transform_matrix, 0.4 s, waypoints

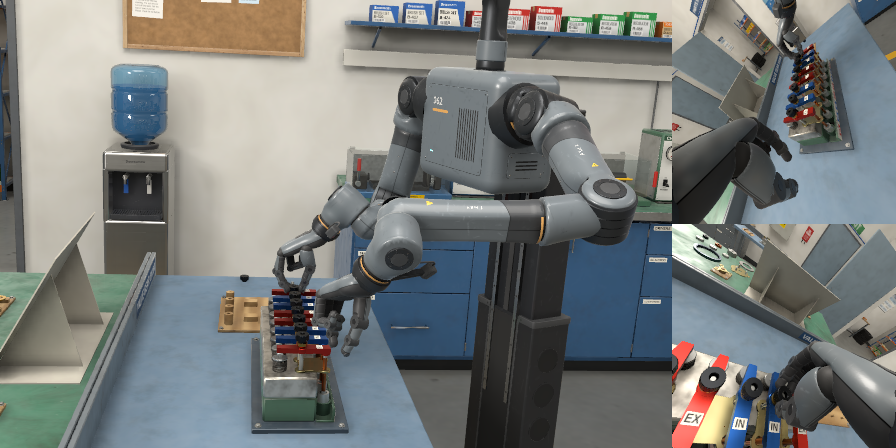R 434 -121 176, 0 0 -100, 75 -66 0, 14, tips 11 31 122, 25 61 124, 6 64 124, -13 41 57. L 539 300 216, 17 4 -98, -25 97 0, 13, tips 16 -26 123, 25 -67 125, 6 -43 74, -13 -40 67. Base. Camera 1129 1416 719, -44 -87 -23, -89 45 5
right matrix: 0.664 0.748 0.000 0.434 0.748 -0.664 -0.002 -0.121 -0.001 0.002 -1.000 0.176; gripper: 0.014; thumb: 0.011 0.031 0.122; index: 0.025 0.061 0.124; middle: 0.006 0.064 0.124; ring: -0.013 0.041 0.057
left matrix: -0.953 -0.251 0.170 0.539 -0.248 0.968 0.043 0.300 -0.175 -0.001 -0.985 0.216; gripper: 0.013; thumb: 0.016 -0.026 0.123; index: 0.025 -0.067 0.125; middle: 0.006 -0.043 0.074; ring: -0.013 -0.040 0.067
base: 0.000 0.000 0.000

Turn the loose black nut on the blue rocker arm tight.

right matrix: 0.769 0.639 0.000 0.434 0.639 -0.769 -0.002 -0.122 -0.001 0.001 -1.000 0.176; gripper: 0.001; thumb: 0.024 0.061 0.110; index: 0.024 0.048 0.120; middle: 0.006 0.049 0.117; ring: -0.013 0.042 0.056
left matrix: -0.953 -0.251 0.170 0.539 -0.248 0.968 0.043 0.300 -0.175 -0.002 -0.984 0.217; ring: -0.013 -0.040 0.066
base: 0.000 0.000 -0.001
